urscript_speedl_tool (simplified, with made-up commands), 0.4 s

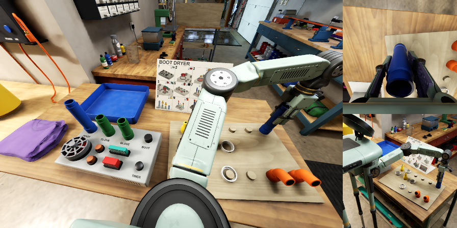R 496 396 361, 0 100 0, -10 0 -99, 39. Base. Camera 517, 0 72 69, 100 0 0

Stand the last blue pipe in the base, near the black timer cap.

speedl(in_tool([-0.016, -0.001, -0.097, 0.00, 0.00, 0.00]), a=5)
rq_move(181)
set_base([0.000, 0.000, 0.000])
